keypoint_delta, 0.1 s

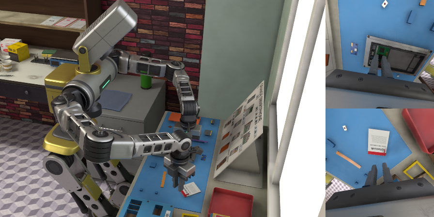R 75 939 971, 0 100 0, 71 0 -70, 17. L 121 964 1225, 0 100 0, -97 0 25, 10. Base. Camera 994, 1 53 85, 100 -2 0

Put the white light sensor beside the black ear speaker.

L499489500495500502504500500 B500500500
